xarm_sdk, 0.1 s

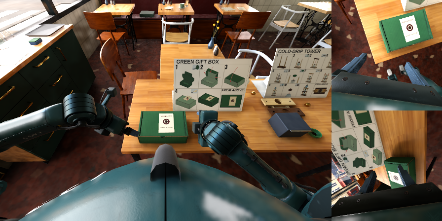R 399 -134 196, 71 0 -71, -71 2 -71, 60. L 380 161 195, 35 -19 -92, -49 -87 -1, 108. Base. Head 0 50. Camera 106 0 618, 64 0 -77, 0 -100 0
right.set_servo_cartesian([399.3, -134.0, 195.8, -134.9, 0.5, -90.8])
right.set_gripper_position(466)
left.set_servo_cartesian([379.6, 160.7, 194.8, -179.5, -23.6, -29.8])
left.set_gripper_position(832)
base.move(0.0, 0.0, 0.0)
head.move(-0.1, 50.0)

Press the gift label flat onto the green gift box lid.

finish()
